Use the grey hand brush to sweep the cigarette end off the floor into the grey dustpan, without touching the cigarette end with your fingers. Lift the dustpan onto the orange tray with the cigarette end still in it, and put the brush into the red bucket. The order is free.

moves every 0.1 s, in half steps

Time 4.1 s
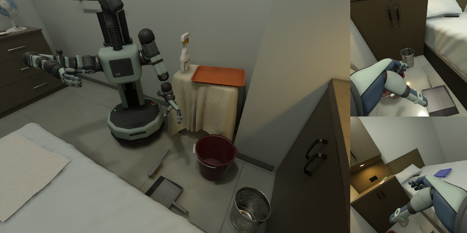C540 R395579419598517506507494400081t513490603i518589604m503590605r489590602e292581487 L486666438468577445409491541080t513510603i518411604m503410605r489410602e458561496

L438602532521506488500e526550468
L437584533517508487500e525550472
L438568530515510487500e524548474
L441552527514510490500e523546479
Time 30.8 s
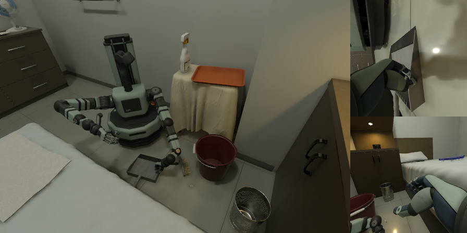C540 R406680422587548513529473408058t513505605i518576606m503576605r490573602e300659480 L455789430471585456563483424001t517467603i517449605m502457603r490461599e475714488

R527544507481488520500t500504500i500497500m500495500r500497500 L510446514500492500500t496515501i501490500m500486502r499484502e510464491
R518534505486490516500t500502500i500499500m500499500 L503460518502488501500t497515501i500489499m500485501r500483502e499472490
R514528504489494512500t501517498i500491500m500496500 L502466520505486503500i500492500m501488501e484452482
R514524504491494511500t500499500i500500499m500499500 L505462517505484503500i500497500r500490501e473426472
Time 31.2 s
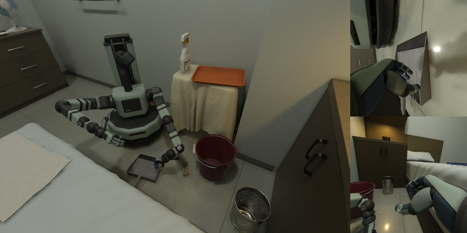C540 R411688423579560513539467414046t513513605i518570606m503572605r490571602e304658477 L455780433473585455568484428031t513482604i518437605m502440605r489443602e475705485

R516532504489492513500t500497500i500501500 L513466515505474503500
R521548502483490519500t499491500i500502500m500499500 L515480516505458505500e466418483
R523564502477488523500t500496500m500499500 L516490520508442506500e479420491
R523574500476486526500i500499500 L513496525510434507500e480434497
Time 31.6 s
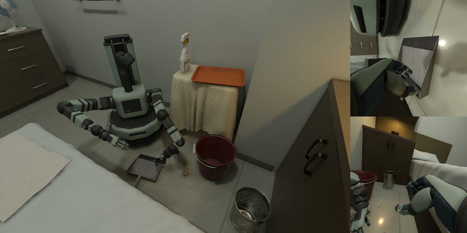C540 R414699423570571511549463421048t513509604i518570606m503570605r490570602e310658473 L459776436484587453586489450035t513484604i518437605m503437605r489437602e468687482

R520574498474484526500 L513496523509434508500e485450500
R518586497477484527500 L513502523509434508500
R515584494477486527500 L514498521509434510500
R510586493476486526500 L514498521507432510500
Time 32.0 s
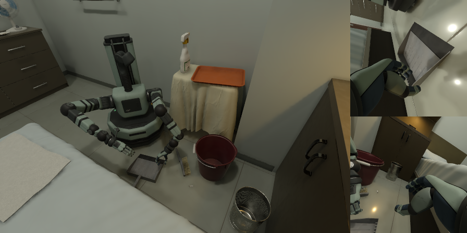C540 R417714423556583506563462433049t513509605i518570606m503570605r490570602e318658468 L462776440499589454599495489035t513484604i518437605m503437605r489437602e466677482

R506590490476486526500 L516500520505432511500
R501590487478486525500e538528473 L514498521503434512500
R500588485477488523500 L516498520501434512500
R496590485479488523500 L516500518501432510500
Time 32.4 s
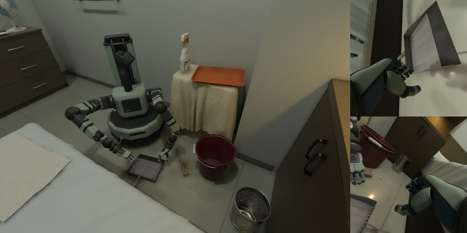C540 R418735419538592495578465448049t513509605i518570606m503570605r490570602e327663462 L466775445514591460590505543035t513484604i518437605m503437605r489437602e467672483

R496590485479488523500 L516502520501432510500
R493588483479488523500 L516500520497432511500
R494590485479488523500 L518500520494432510500
R494590485479488523500 L518502518496432509500
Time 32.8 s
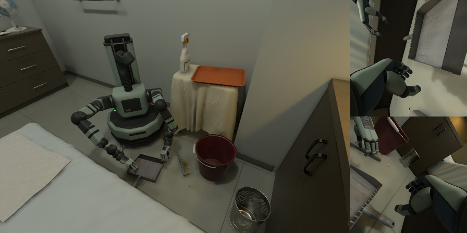C540 R416755416524596484587472460049t513509605i518570606m503570605r490570602e335670458 L470776449524592469558512580035t513484604i518437605m503437605r489437602e467668484

R494582485481488520500 L516504518496436507500
R497560488485492515500 L513502517493444506500
R498538492492494509500e515530494 L513502515493452504500
R499526496493496506500 L512502513495456504500
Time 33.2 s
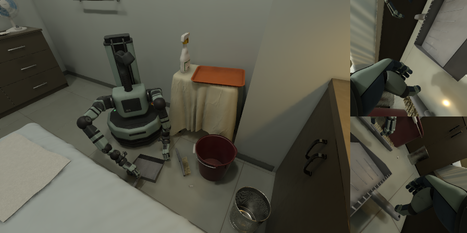C540 R415768413514596475592478469049t513509605i518570606m503570605r490570602e342677456 L473777452530592476521519596035t513484604i518437605m503437605r489437602e466665485

R498516499 L512502511497460503500e540512507
L512500511496462501500e543528504
L513500511494462502500e530544498
L515500510494458500500e505552488
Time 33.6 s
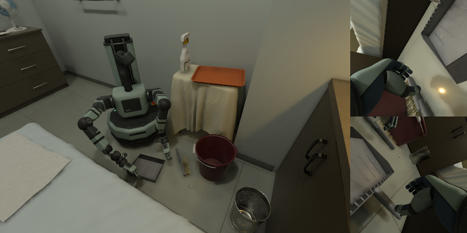C540 R415770413513596474593479470049t513509605i518570606m503570605r490570602e342679455 L475777454533592481496522598035t513484604i518437605m503437605r489437602e474670486

L518502512494454500500e469558478
L518500512491450498500e436552472
L519502515489442497500e411540473
R500498500 L521502517488434495500e403528480
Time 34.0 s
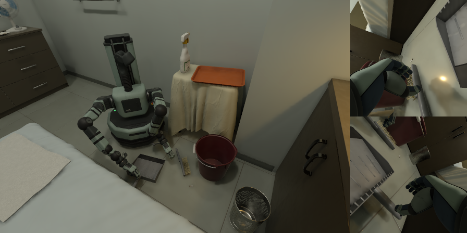C540 R415770413513596474593479470049t513509605i518570606m503570605r490570602e342679455 L478778457536592487465526590035t513484604i518437605m503437605r489437602e463679481

L522502519488430495500e409520488
L521502517488430495500e426518494
L520504519490430493500e451522497
L519506517491432492500e462526498
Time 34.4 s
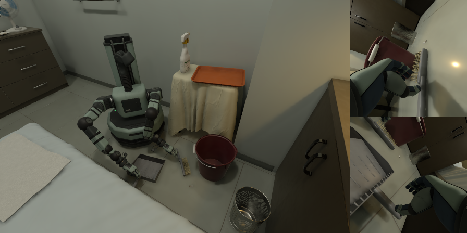C540 R415770412513596474593479470049t513509605i518570606m503570605r490570602e342679455 L482778461541591498428534560035t513484604i518437605m503437605r489437602e449683480

L519508517491432492500e473530499
L519504517491432490500e475530499
Re498504501 L518508518493434490500e482540501
L517504516493436491500e486538502
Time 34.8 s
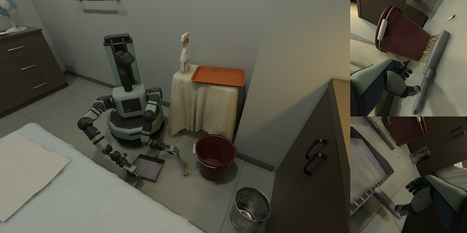C540 R415770412513596474593479470049t513509605i518570606m503570605r490570602e342679455 L487780466544589516410542511035t513484604i518437605m503437605r489437602e444689480

L515506515494446493500e486538502
L511504509495462495500e482526503
L505502505497480497500e488520501
hold
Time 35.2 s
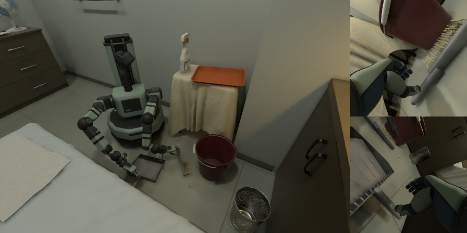C540 R415770412513596474593479470049t513509605i518570606m503570605r490570602e342679455 L489781468541588525412545484035t513484604i518437605m503437605r489437602e441695480

hold
hold
hold
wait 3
R500518500 L513522502
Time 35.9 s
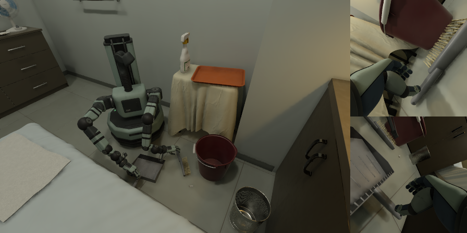C540 R415770412513596474593479470049t513509605i518570606m503570605r490570602e342679455 L489781468541588525412545483035t513484604i518437605m503437605r489437602e441695480

R499540498501500502500 L523544506500498500500
R497560497 L523552506
R498560494500498500500 L515542502
R500554494 L509534502
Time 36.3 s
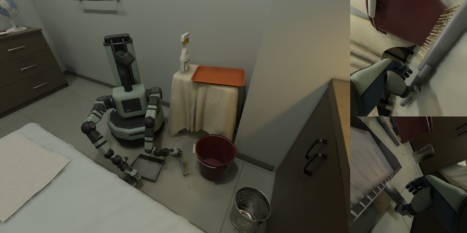C540 R414781412513596474593480470049t513509605i518570606m503570605r490570602e345687455 L493790469541588526413546483035t513484604i518437605m503437605r489437602e443704481

R504538493 L505524503
R502526493 L502512501
R503522495
hold
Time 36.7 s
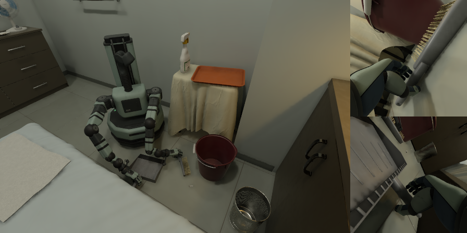C540 R415788410513596474593479471049t513509605i518570606m503570605r490570602e347694455 L494794469541588525413546483034t512484604i518437605m503437605r489437602e443708482

R501502498
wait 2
Rt500502500i500499500m500498500r500498500 Lt501498500i500502500m500502500r500502500
Rt500505500i500495500m500495500r500495500 Lt500495500i500505500m500505500r500505500
Rm500495500r500495500 Li500505500r500505500
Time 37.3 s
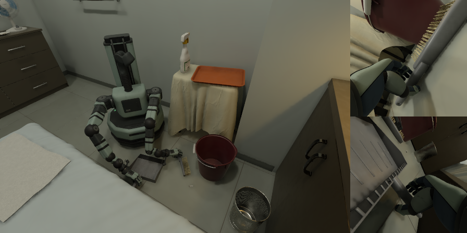C540 R415788410513596474593479471046t513510605i518569606m503568605r490568602e348695455 L494794469541588525413545483031t512482604i518439605m503439605r489439602e443708482

Rt500505500i500495500m500495500r500495500 Lt500496500i500505500m500505500r500505500
Rt500504500i500495500m500495500r500495500 Lt500502500i500505500m500505500r500505500
Rt500504500i500494500m500495500r500495500 Lt500502500i500505500m500505500r500505500
Rt500504500i500494500m500495500r500495500 Li500505500m500506500r500500499
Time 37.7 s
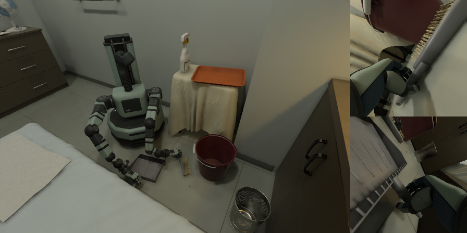C540 R415788410513596474593479471034t513516605i518562606m504562605r490562602e348695455 L494794469541588525413546483024t512482604i518445605m503444606r489444603e443708482

Rt500504500i500494500m500495500r500495500 Li500505500m500506500r500499500
Rt500504500i500494500m500495500r500495500 Li500502500m500501500r500501500
Rt500505500i500494500m500495500r500495500 Lt502483496i499508497m501504497r500502500
Rt499500500i500494500m500495500r500495500 Lt503469489i499516494m501508496r501505499
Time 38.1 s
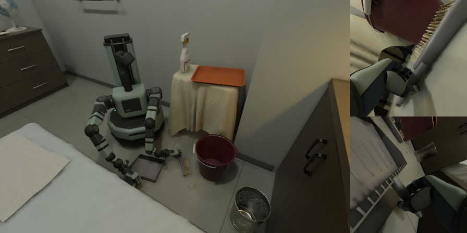C540 R415788410513596474593479471025t513519605i518555606m504556605r490557602e348695455 L494794469541588525413546483023t512482604i518447606m503447606r489444602e443708482

Rt500499500i500494500m500495500r500495500 Lt505460481i499522490m501512494r501506498
Ri500499500m500494500r500499500 Li499521490
Rm500494500 Lt505462481i499523489m500513494
Rt500503499i500499499m500498499r500499500 Lm500514494
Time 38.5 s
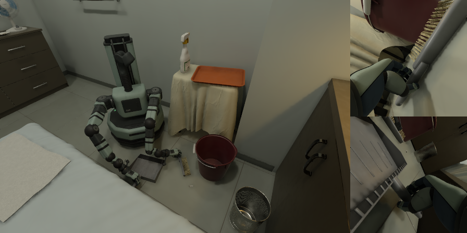C540 R415788410513596474593479471021t513518605i518552606m503551606r490553602e348695455 L494794469541588525413545483017t513478604i519449605m503448605r490446602e443708482

Rt501519495i500488496m500496497r500497499 Lm501513495
Rt503533488i499480492m500492495r500495498
Rt505541480i498476489m501488494r500494498
Rm501488494 L498498499501502502500
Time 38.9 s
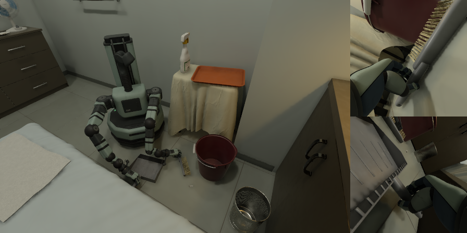C540 R415789410513596474593480471017t513521604i518549605m503550605r489552602e348695455 L494794469541588525413546483017t513479604i518449605m504449605r490447601e443708482

Rt505540480i498476488m501487494 L488494489500506506500
Rr501494498 L477490477498512513500
L468484468496516522500
L465480464498518530500
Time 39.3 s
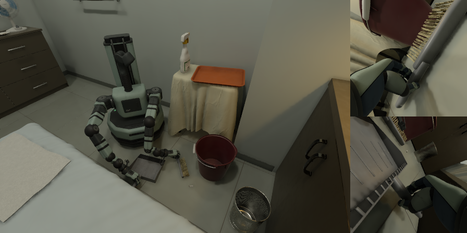C540 R415788410513596475593480471016t513521604i517549606m505550605r489552602e348694455 L489793465534591522408537489016t515478604i518449605m505450605r490449601e443701481

L468478468499516534500
L471478473498514536500
L476478476498512538500
L479478477498512538500t502462481r500502500
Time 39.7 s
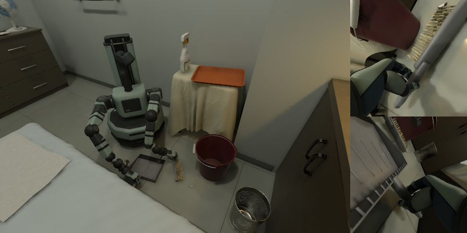C540 R415788410513596475593480471016t513521604i517549606m505550605r490552602e348694455 L483789459516597518401516498016t515478604i518449605m505450605r490449601e450686479

L483480478500510537500e559446508
L484482480501510539500
L486484481501508539500t502462481r500503499
L487486483503508539500
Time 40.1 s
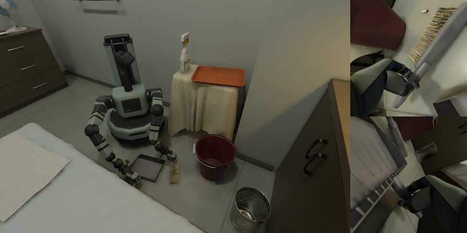C540 R415788410513596474593480471016t513521604i517549606m505550605r490552602e348694455 L479785454487597519401486506016t514478604i518449605m505450605r490449601e462676481

L487488485503508539500
L487488483503508539500
L489488484503506539500
L491490484503506539500
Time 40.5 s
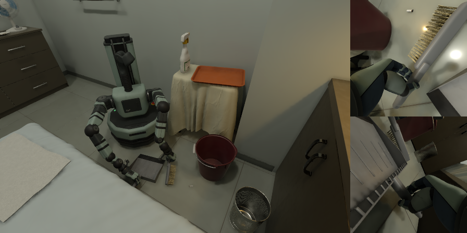C540 R415788410513596474593480471016t513521604i517549606m505550605r490552602e348694455 L475783451462590523409459510016t514478604i518449605m505450605r490450601e472673485

L492494486503506539500
L490496486505506538500t501463481m499511495r500503499
L492496488505504538500
L492498488505504538500
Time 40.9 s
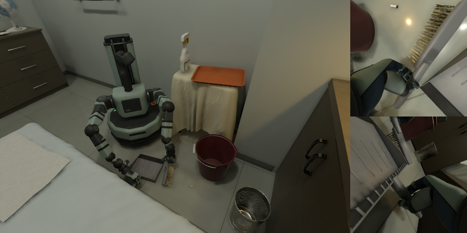C540 R415788410513596474593480471016t513521604i517549606m505550605r490552602e348694455 L473782448441576528424436512016t514478604i518449605m503450605r490450601e480676487

L495500489505504538500
L496500493505504538500
L501502496504502536500
L501504498505500534500
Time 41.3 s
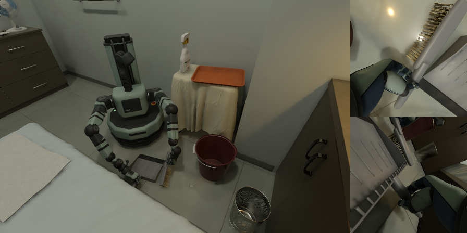C540 R415788410513596474593480471016t513521604i517549606m505550605r490552602e348694455 L472782447424556532444418510015t514478604i518449605m502450605r489450601e485684489

L502502499505500526500t500463481m501510496r501504499
L502500499502500516500
hold
Rt506539480i499475487 L500498500499500502500
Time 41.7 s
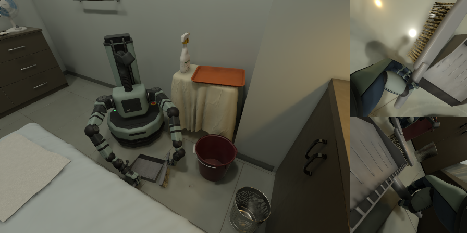C540 R415788410513596474593480471016t513521604i517549606m505550605r490552602e348694455 L472783447417545533455411508016t513477604i518449605m502449605r490450602e487690489

hold
hold
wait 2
L498498501
hold
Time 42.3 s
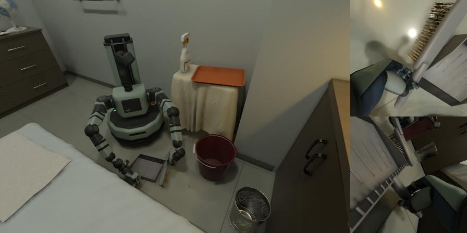C540 R415788410513596474593480471016t513521604i518549606m505550605r490552602e348694455 L472783447417545533455411508016t513477604i518449605m502450605r490450602e487690489

hold
Lt500463481r501505498
hold
R498498501
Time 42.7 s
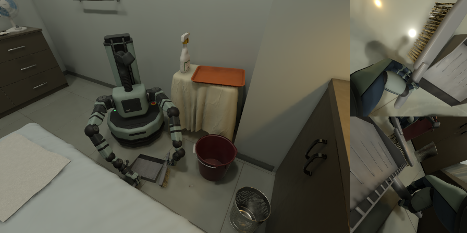C540 R415788410513596474593480471016t513521604i518549606m505550605r490552602e348694455 L472783447417545533455411508016t513477604i518449605m502450605r490450601e487690489

R487498499 L494496502500500506500
R475498499 L488494501498498513500
R468498497 L480492504496496522500
R470498496 L477490507497494526500
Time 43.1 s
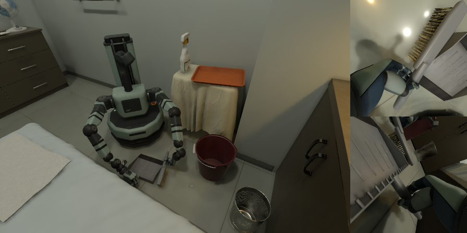C540 R410788410513596474593480471016t515521604i517550606m505550605r490551602e345694455 L469781447412536531465407509016t513477604i518448605m502450605r491450601e490691491

R474498497 L475490507498494528500
R479498500 L476490505496494528500
R487498499 L482496503496496522500
Rt502538481i499473486 L490500503496498514500t498463481i499524488
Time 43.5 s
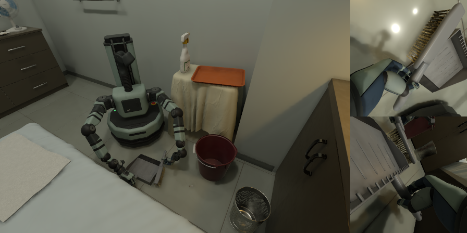C540 R406788409513596475593480470016t516522604i517550606m505550605r490550602e342693455 L464780448406521527481402509016t514477604i518448605m502450605r491451601e494695494

L494504502
L498508501
L498510501
L500510500
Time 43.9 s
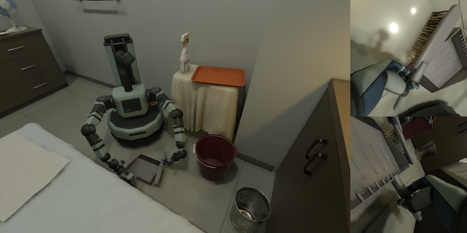C540 R406788409513596475593480470016t516522604i517550606m505550605r490550602e342693455 L464782448406519527483402509015t514477604i516448605m502450605r491451601e494698494

hold
L500502500
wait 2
Rt501538481 Lt499472489i500519492m501507497r500503499
Lt498490497i500507498m501503499r500501500
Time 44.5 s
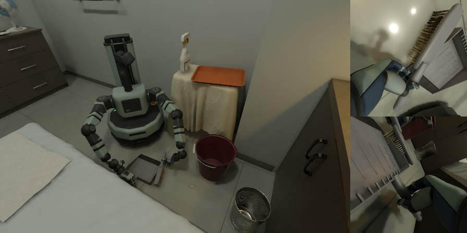C540 R407788409513596475593480470016t515522604i517550606m505550605r490550602e342693455 L464783448406519527483402510016t514478604i515448605m502450605r490451601e494699494

Lt500501500i501500500m500499500r500499500
Li501499500
Lr500499500
Rt500538481i499473485 Lt499500500i500499500m500499500r500499500
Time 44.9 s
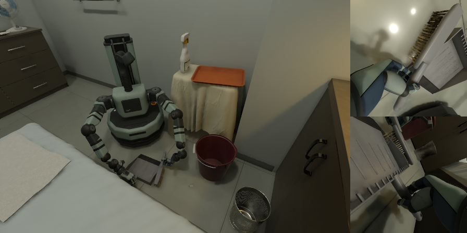C540 R407788409513596475593480470016t515522604i517550606m505550605r490550602e342693455 L464783448406520527483402510020t514480604i516446606m502448605r490449601e494699494

Lt499502500i500498500m500497500r500497500
Lt499505500i500494500m500491500r500494500
Lt499507500i501490499m500487499r500489501
Lt500508500i502486498m501487499
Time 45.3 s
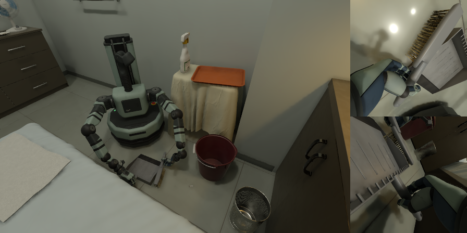C540 R407788409513596475593480470016t515522604i517550606m505550605r490550602e342693455 L464783448406520527483402510031t513484604i516439606m502440605r490443602e494699494

Lt500509500i502484498m501489500r499486500
Lt500508500i501488499m501492500r499486500
Li500496501m500495501r499490500
Li500502501r500496500
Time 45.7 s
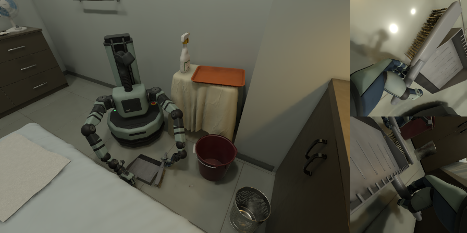C540 R407788409513596475593480470016t515522604i517550606m505550605r490550602e342693455 L464783448406520527483402510054t513493604i518425605m503428605r489427602e494699494

Rt499538481
Lr500501500
hold
L502494499498498492500
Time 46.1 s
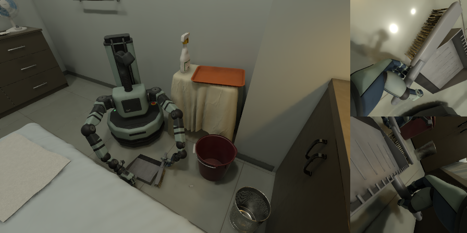C540 R407788409513596475593480470016t514522604i517550606m505550605r490550602e342693455 L464783448406520527482402510054t513494604i518427605m503427606r489427602e494699494

L504492499497498482500
L506488498494500471500
L506488500492500465500
L508484498489498462500
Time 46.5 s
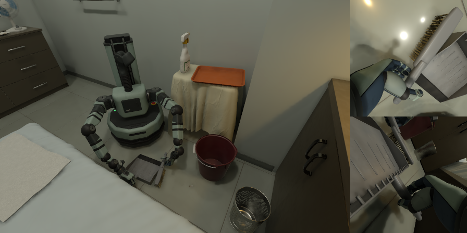C540 R407788409513596475593480470016t514522604i517550606m505550605r490550602e342693455 L465782448412540524462409514054t513494604i518427605m503427606r489427602e494689494

L508484498487496462500
L503482497486494465500
L501482498482490468500
L499484496481488468500
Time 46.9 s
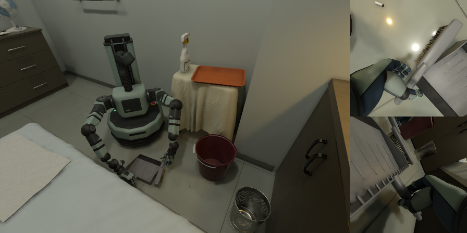C540 R407788409513596475593480470016t514522604i517550606m505550605r490550602e342693455 L466779447422561516442421520054t513494604i518427605m503427606r489427602e493677494

L498484494477486469500
Rt499538481i498473485 L496484495477486471500
L495484495475484472500
L492486494475486472500
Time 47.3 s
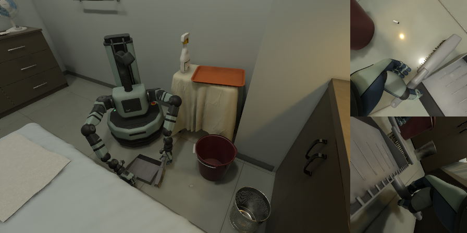C540 R407788409513596475593480470016t514521604i518550606m505550605r490550602e342693455 L466776445438579494423442526054t513494604i518427605m503427606r489427602e492669496

L491486492476486474500
L490490493474488474500
L487492491471488473500
L485494492473490472500
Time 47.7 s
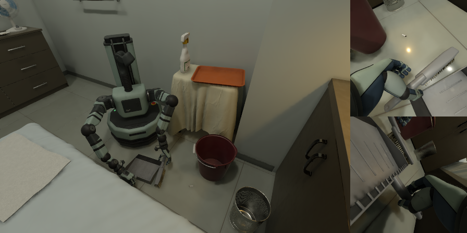C540 R407788409513596474593480470016t513521604i518550606m505550605r490551602e342693455 L464774442456586474411463528054t513494604i518427605m503427606r489427602e486666493

L485496490473490472500
L485498490471490473500
L485500490470490475500
L485500490472492475500
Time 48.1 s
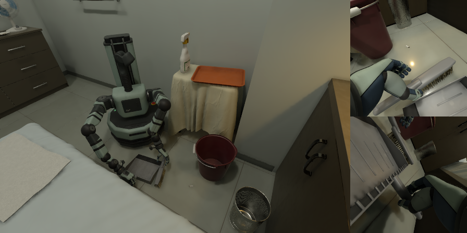C540 R407788409513596475593480470016t513521604i518550606m505550605r490551602e342693455 L462774439474585454405485527054t513494604i518427605m503427606r489427602e473669486

L485500490474492476500
L487498491481494483500
L492498494487496489500
hold
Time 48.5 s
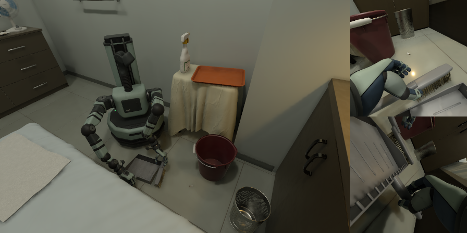C540 R407788409513596475593480470016t513521604i518550606m505550605r490551602e342693455 L459774437484581444403498525054t513494604i518427605m503427606r489427602e461675482

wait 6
L501500502
hold
hold
hold
L499518496499496498500
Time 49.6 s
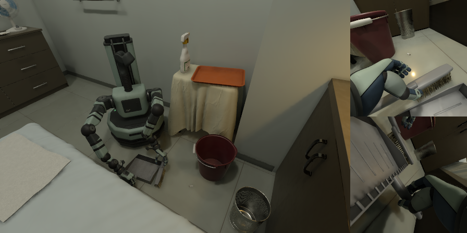C540 R407788409513596475593480470016t513521604i518550606m505550605r490551602e342693455 L459774438485581443403499525054t513494604i518427605m503427606r489427602e461676481

L500536492499494498500
L499542488499494498500
Rt501538482m499487493r501495498 L498534484
L496526487
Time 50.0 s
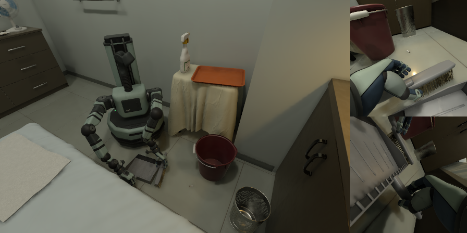C540 R407788409513596475593480470016t513521604i518550606m505550605r490551602e342693455 L459781436488581443402501521054t513494604i518427605m503427606r489427602e458684480

L497518488
Rm500489494
L499502498
hold
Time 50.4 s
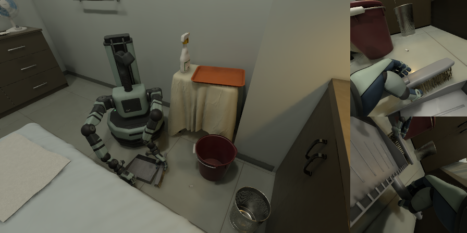C540 R407788409513596475593480470016t512521604i518549606m502550605r490551602e342693455 L459784434488581443402501521054t513494604i518427605m503427606r489427602e457686480

Rm502490496r501496499
Lt500497500i500503500m500502499r500502500
Lt500494500i500506500m500505499r500505500
Ri497473485m501489494 L500498500m500505500
Lt500494500i500505500m500505500r500505500
